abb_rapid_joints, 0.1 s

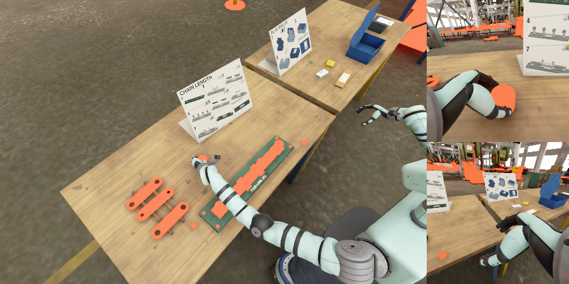R joints 16 62 26 130 92 -101 109, 469 -353 1051, 37 53 -76, 82 -57 0, 67, tips 12 -1 104, 18 79 105, 3 79 105. L joints 60 33 4 43 55 -56 49, 759 365 881, 36 -53 -77, -82 -57 0, 38, tips 12 -12 105, 18 -63 105, 3 -63 105. Torso joints 209. Base. Camera 193 657 1916, 49 -31 -81, -54 -84 0
T_ROB_R: MoveAbsJ [15.8,61.6,25.8,130.1,91.5,-101.3,109.2], vmax, fine, tool0;
T_ROB_R: g_MoveTo 67.1;
T_ROB_R: Set_thumb [12.4,-0.6,104.1];
T_ROB_R: Set_index [17.7,79.3,105.3];
T_ROB_R: Set_middle [3.5,79.1,105.2];
T_ROB_L: MoveAbsJ [60.2,33.2,3.5,43.0,54.9,-56.5,49.4], vmax, fine, tool0;
T_ROB_L: g_MoveTo 38.3;
T_ROB_L: Set_thumb [12.1,-12.1,104.6];
T_ROB_L: Set_index [18.0,-63.5,105.1];
T_ROB_L: Set_middle [2.7,-62.5,105.2];
Set_torso [209.2];
Set_base [0.0,0.0,0.0];

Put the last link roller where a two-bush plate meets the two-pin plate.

T_ROB_R: MoveAbsJ [15.6,61.6,25.9,130.1,91.5,-101.3,109.2], vmax, fine, tool0;
T_ROB_R: g_MoveTo 67.6;
T_ROB_R: Set_thumb [12.3,-0.5,104.1];
T_ROB_R: Set_index [17.7,79.4,105.3];
T_ROB_R: Set_middle [3.5,79.4,104.8];
T_ROB_L: MoveAbsJ [60.4,33.7,3.7,44.8,55.0,-58.6,51.2], vmax, fine, tool0;
T_ROB_L: g_MoveTo 23.9;
T_ROB_L: Set_thumb [16.4,-49.7,91.5];
T_ROB_L: Set_index [17.1,-38.7,97.1];
T_ROB_L: Set_middle [3.5,-46.8,100.1];
